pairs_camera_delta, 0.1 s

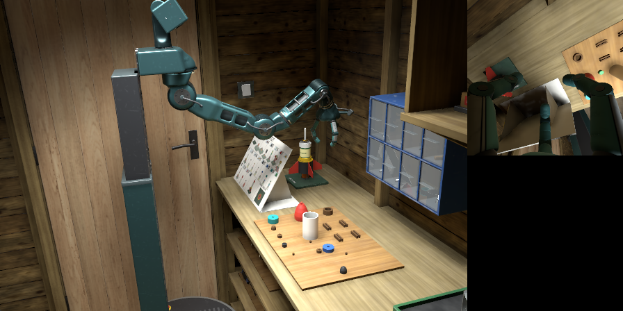R 397 -66 1815, 6 93 35, -67 30 -68, 70, tips 0 -50 153, 36 21 153, -33 19 153. Base. Camera 1627, -5 -95 -32

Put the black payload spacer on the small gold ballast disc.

position x=-4 y=+36 z=-55 rotation rx=-0.2 ry=+4.8 rz=+1.6 grip=-19 thumb thumb_x=+0 thumb_y=+12 thumb_z=+0 index index_x=-11 index_y=-6 index_z=+0 middle middle_x=+5 middle_y=-3 middle_z=+0 | base forward=+0 left=+0 turn_left=+0.0
